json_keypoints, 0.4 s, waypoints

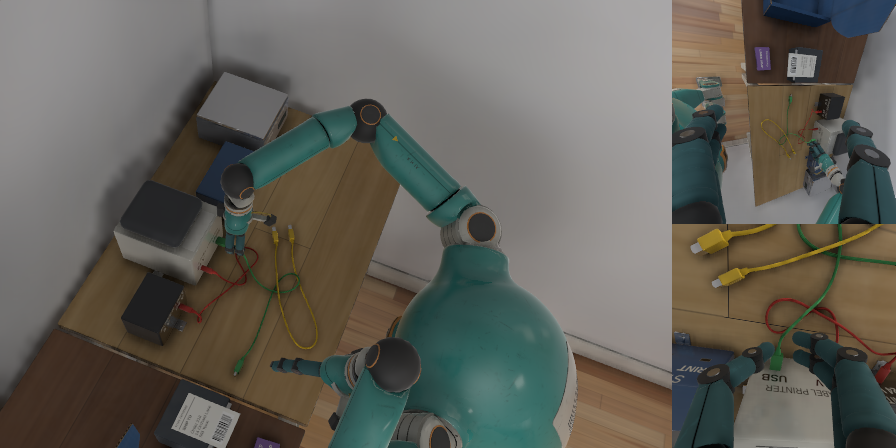R 574 -114 898, 1 4 -100, -22 98 4, 19, tips 0 -19 145, 12 17 146, -12 17 146. L 277 227 1186, 38 0 -92, 92 0 38, 126, tips 0 75 145, 12 -74 147, -12 -74 147. Base. Camera 253 540 2221, 8 -51 -86, -94 -33 11
{"right": {"points": [572.6, -118.7, 1018.1, 577.9, -133.0, 897.5, 569.3, -94.6, 899.0], "thumb": [0.0, -19.3, 144.7], "index": [11.5, 17.3, 146.2], "middle": [-11.5, 17.3, 146.4]}, "left": {"points": [231.3, 227.8, 1296.8, 344.8, 227.1, 1214.0, 209.9, 227.6, 1158.0], "thumb": [0.0, 75.1, 145.4], "index": [11.5, -74.0, 146.6], "middle": [-11.5, -74.0, 146.6]}, "base": [0.0, 0.0, 0.000]}

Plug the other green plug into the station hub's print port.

{"right": {"points": [515.2, -39.6, 1017.4, 536.6, -56.9, 899.7, 519.7, -33.1, 896.8], "thumb": [0.0, -11.3, 141.9], "index": [11.5, 10.6, 143.9], "middle": [-11.5, 9.7, 144.1]}, "left": {"points": [232.6, 228.0, 1296.5, 345.8, 226.1, 1213.3, 210.7, 228.7, 1157.7]}, "base": [-0.2, -0.3, 0.000]}
